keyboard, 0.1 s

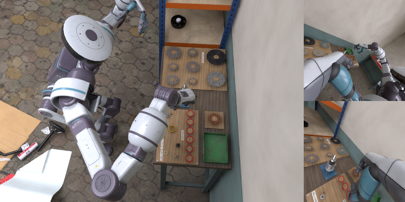R 134 1321 693, 0 100 1, 90 -1 44, 20, tips 24 30 133, 25 86 135, 9 55 93. L -149 1190 1129, -52 31 -80, -86 -20 48, 119, tips 21 14 152, 30 -130 154, 6 -130 154. Base. Camera 2341, -2 88 48, 100 2 0

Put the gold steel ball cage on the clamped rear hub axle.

R> a5 f8 s9 e1 x1
